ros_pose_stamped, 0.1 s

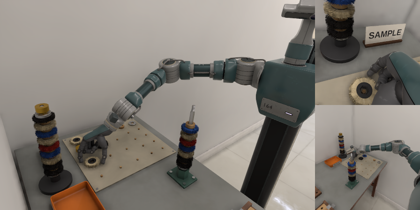R 707 -348 14, 27 33 -91, 77 -64 0, 43, tips 15 7 124, 15 87 126, 7 44 74, -10 40 66, -21 39 59. Base. Camera 922 235 535, -60 -68 -43, -77 64 8
pose: {position: {x: 0.7066, y: -0.3481, z: 0.0145}, orientation: {x: -0.884, y: -0.414, z: -0.195, w: 0.093}}
gripper: {position: 0.0431}
thumb: {thumb_x: 0.0154, thumb_y: 0.0072, thumb_z: 0.1243}
index: {index_x: 0.0151, index_y: 0.0869, index_z: 0.1255}
middle: {middle_x: 0.0065, middle_y: 0.0437, middle_z: 0.0740}
ring: {ring_x: -0.0098, ring_y: 0.0402, ring_z: 0.0659}
little: {little_x: -0.0211, little_y: 0.0391, little_z: 0.0594}
base: {forward: 0.0000, left: 0.0000, turn_left: 0.000}

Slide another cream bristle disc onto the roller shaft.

pose: {position: {x: 0.7062, y: -0.3485, z: 0.0130}, orientation: {x: -0.885, y: -0.413, z: -0.194, w: 0.094}}
gripper: {position: 0.0310}
thumb: {thumb_x: 0.0154, thumb_y: 0.0168, thumb_z: 0.1243}
index: {index_x: 0.0151, index_y: 0.0779, index_z: 0.1255}
middle: {middle_x: 0.0064, middle_y: 0.0437, middle_z: 0.0718}
ring: {ring_x: -0.0098, ring_y: 0.0402, ring_z: 0.0639}
little: {little_x: -0.0211, little_y: 0.0391, little_z: 0.0574}
base: {forward: 0.0001, left: -0.0001, turn_left: 0.000}
